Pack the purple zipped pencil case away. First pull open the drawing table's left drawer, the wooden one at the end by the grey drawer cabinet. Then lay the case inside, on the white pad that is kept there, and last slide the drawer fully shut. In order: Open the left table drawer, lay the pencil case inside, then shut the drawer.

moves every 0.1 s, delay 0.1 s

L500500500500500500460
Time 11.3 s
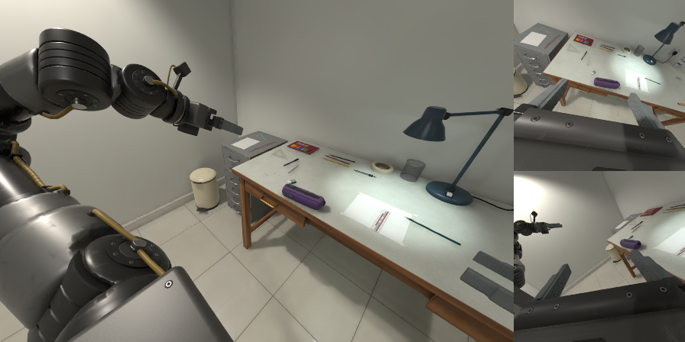C532 R586573291450507586582534545110e628612188 L479543371559550564575497434110e380526318

L501503502499499499460
L502507506498498497460
L504515513495496494460
L506524521492493490460
L508532526490490488460
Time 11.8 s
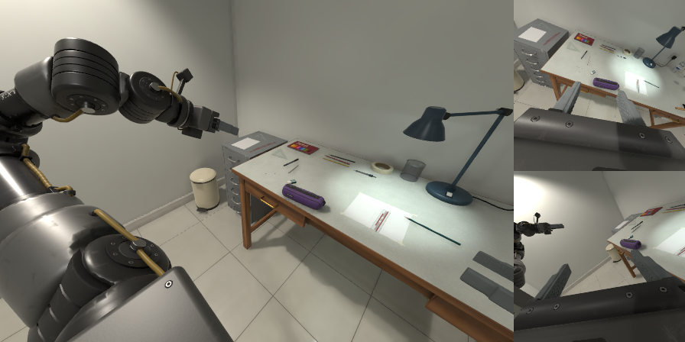C532 R586573291450507586582534545110e628612188 L480547374559549564577489437058e380529321

L509536529489489487473
L509539529489488487500
L509540529489488487500
L509541529489488487500
L510543530488487488500
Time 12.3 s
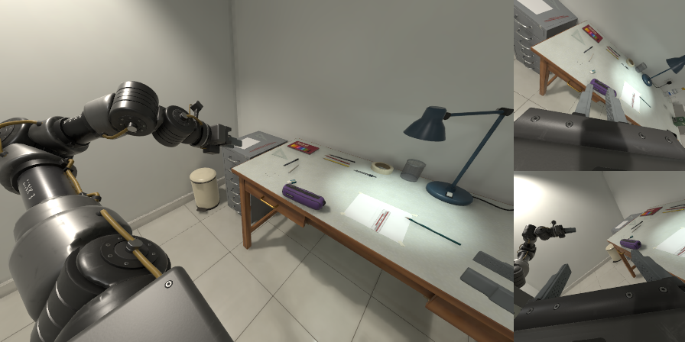C532 R586573291450507586582534545110e628612188 L484565388558549566582462456024e385542333

L511545529488487489500
L511547528488486489500
L511548526488486490500
L512550525488485490500
L513553524488485491500
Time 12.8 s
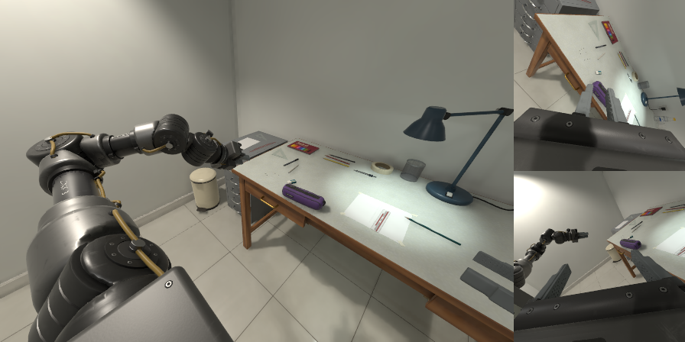C532 R586573291450507586582534545110e628612188 L490588402552552567579441485024e391553342

L514554523488485492500
L514555520487484493500
L515556517488484493500
L516557515488483494500
L517558513489483495500
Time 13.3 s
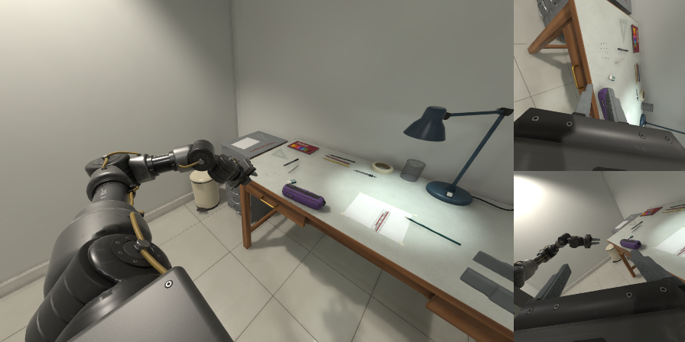C532 R586573291450507586582534545110e628612188 L497614412542560568570431518024e404570352

L519558509489482496500
L519559505490482497500
L519555506491484498500
L517552509493486499500
L515545517496490499500
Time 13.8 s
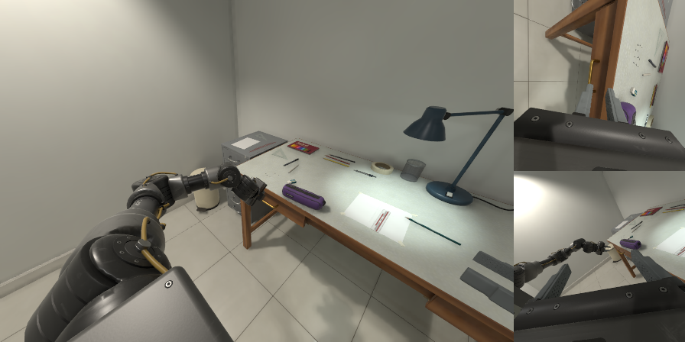C532 R586573291450507586582534545110e628612188 L506642416527570566557433548024e422591357

L513539523
L509529524
L505519518500500500500
L503510511
hold
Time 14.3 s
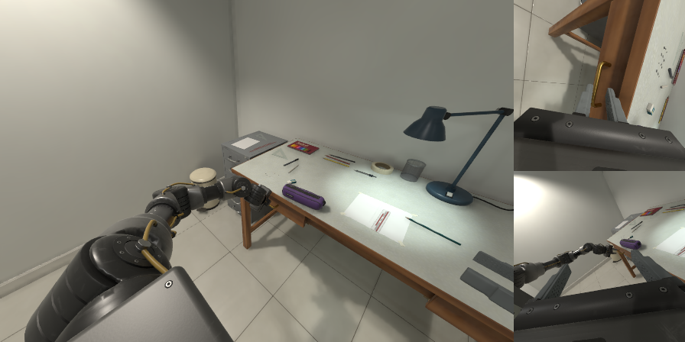C532 R586573291450507586582534545110e628612188 L511658425522572566553435554024e433600357

hold
hold
hold
L502506502
L505513505
L507519509
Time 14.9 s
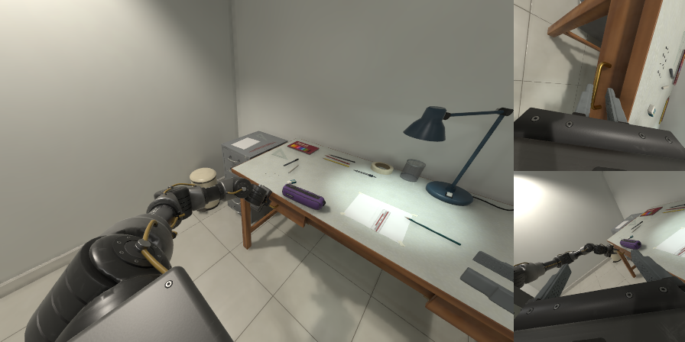C532 R586573291450507586582534545110e628612188 L512660427523572566554434553024e434601357

L507519512
L506516511
L504511509
L502506505
hold
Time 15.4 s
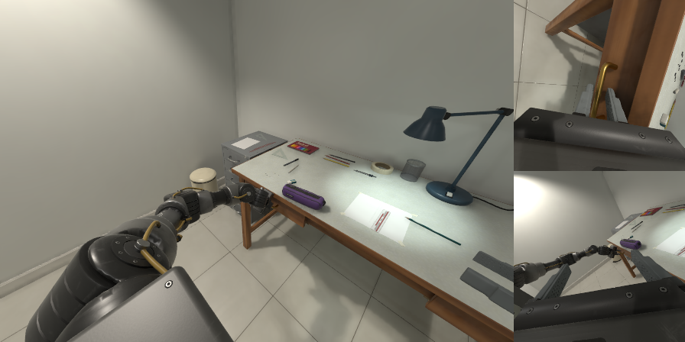C532 R586573291450507586582534545110e628612188 L514667431523572566554434553024e440604357

hold
L500500499500500500476
hold
hold
L500499500
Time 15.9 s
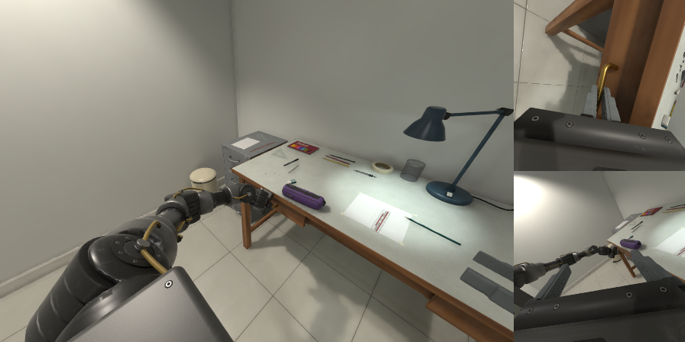C532 R586573291450507586582534545110e628612188 L514668432523572566553434553010e441605357

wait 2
L497499498
L494499494
L487499487e481494499
L480499480
L472499472
L467499467
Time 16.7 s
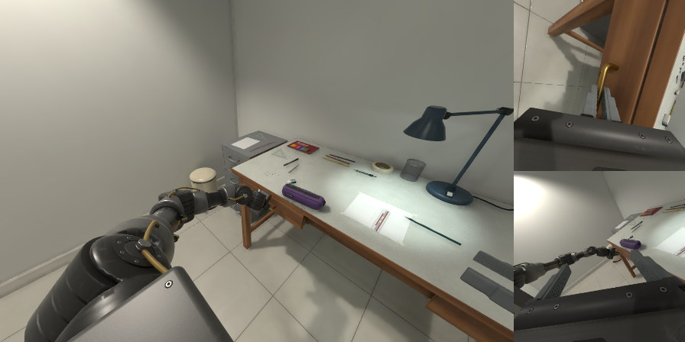C532 R586573291450507586582534545110e628612188 L510667427522572566553434554010e435603356

L463499463
L461499461
L459499460
L459499460
L460499461
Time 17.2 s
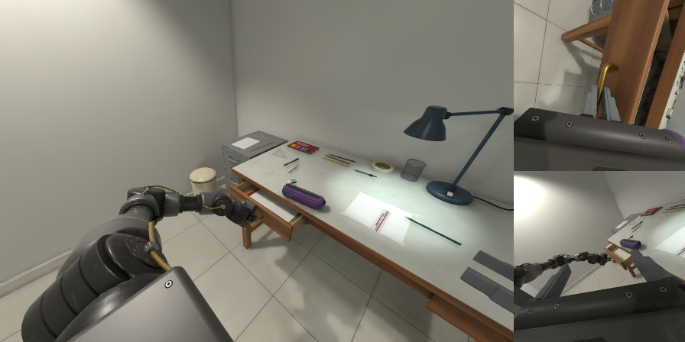C532 R586573291450507586582534545110e628612188 L492667409522572566553434554010e414596351

L460499461
L461500462
L462500464
L468499469
L474499475
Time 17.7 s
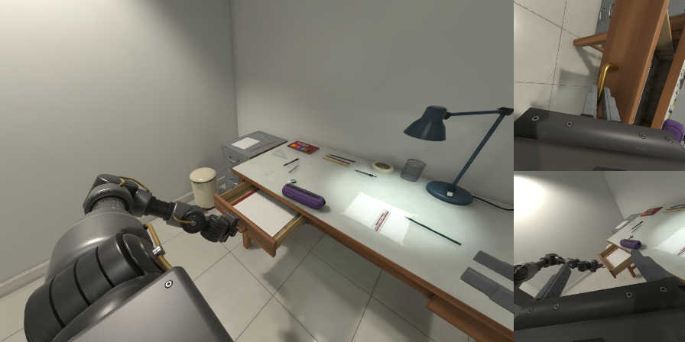C532 R586573291450507586582534545110e628612188 L474667391523572566553434553010e399582346

L482499484
L487499490
L493499495
hold
hold
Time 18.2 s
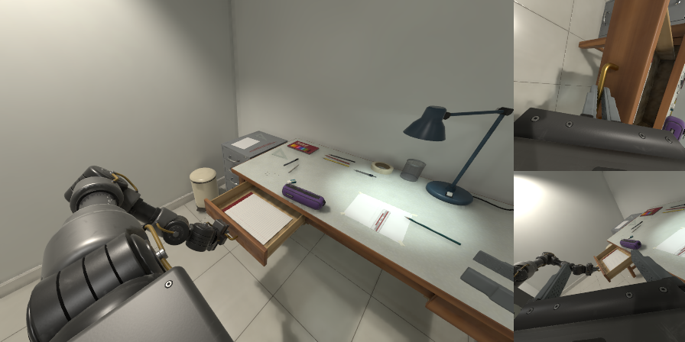C532 R586573291450507586582534545110e628612188 L466667383523572566553434553010e395577344

hold
L498499500501500501515
hold
L499500500
hold
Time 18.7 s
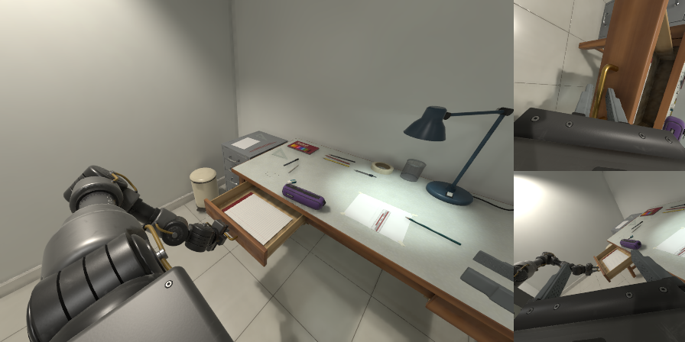C532 R586573291450507586582534545110e628612188 L465667383523572566553434553025e395576345

L501499500
L499493495
L497486490
L496473490
L498462495
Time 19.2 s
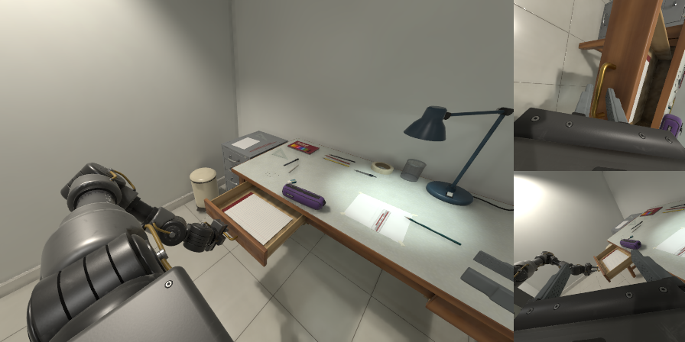C532 R587573291450507586582534545110e628612188 L465664381523572566553434553025e395574344

L504454504499500500500
L510453511499500500540
L515457515499500501540
L518464515499500501540
L522470515498499502540
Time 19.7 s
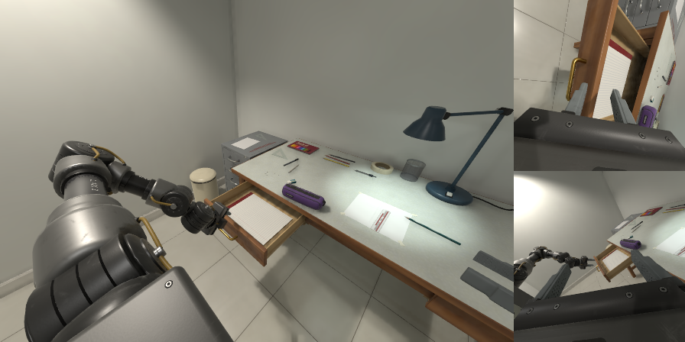C532 R586573291450507586582534545110e628612188 L469643384523572566554435553050e394559345

L526475515498498502528e527544519
L529478516498498502500e538547523
L528481514e539531523
L524487510499499502500e534513522
L519490508e530493518
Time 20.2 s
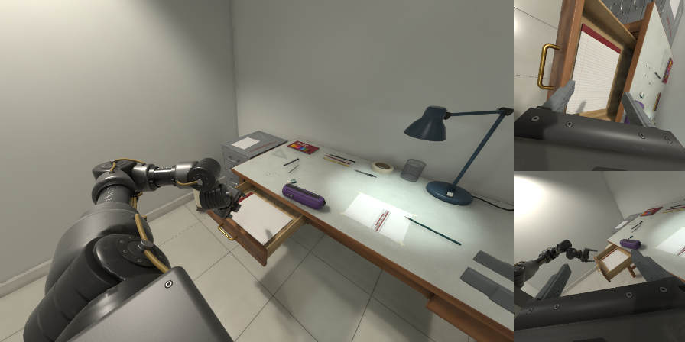C532 R586573291450507586582534545110e628612188 L481632390520574564554437556086e405574353

L518490507499499501500e527483516
L517491507499499501500e523481515
L520490508499499501500e527477515
L525488510499499502500e534472517
L531484512498499502500e539470517
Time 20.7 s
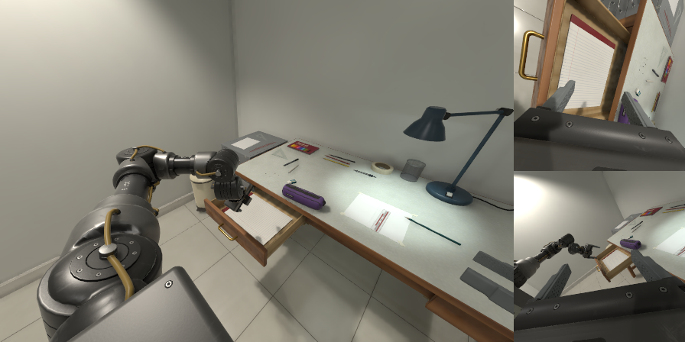C532 R586573291450507586582534545110e628612188 L490628394518576563555439557086e418568361

L536482513498499503500e546469516
L542483514497498503500e552470514
L547485513496497504500e561468512
L551487512495497504500e566464507
L552491509495497505500e568462501
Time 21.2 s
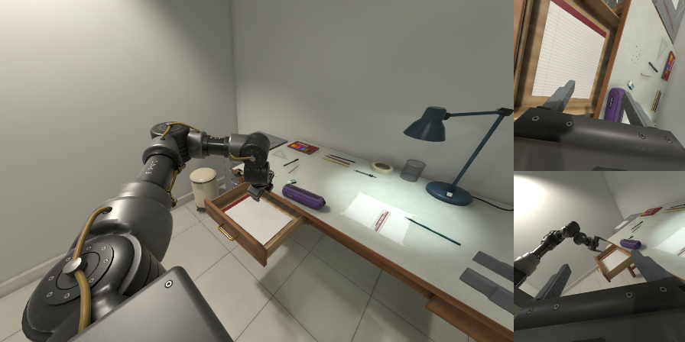C532 R586574291450507586582534545110e628613188 L510621400512580559556445562086e441554368

L552494507495497506500e570465495
L553496505494496506500e575468489
L553500504494496507500e575481485
L554503503494496507500e576494481
L554507501493496507500
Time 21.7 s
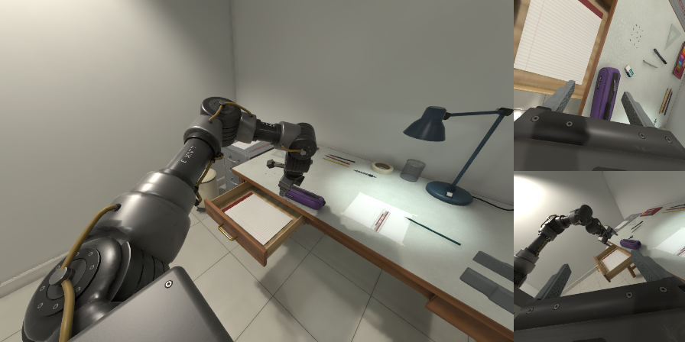C532 R586573291450507586582534545110e628612188 L535619404500586552557458571086e476538365

L548507499493496506500
L537505499495497505500
L522503499497498503500
hold
hold
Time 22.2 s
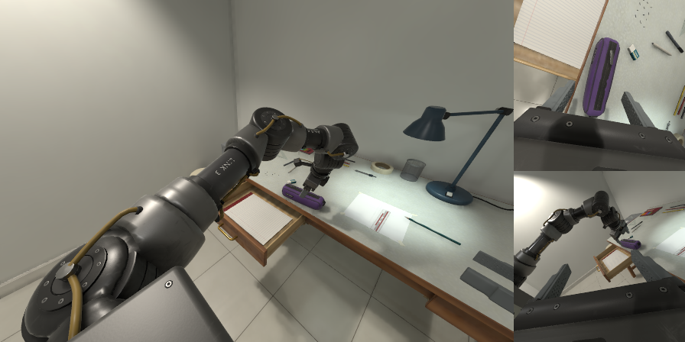C532 R586573291450507586582534545110e628612188 L553621403489590543556469577086e506543354

hold
hold
L502510506500502500500
L503520511500503500500
L501528514500503500500
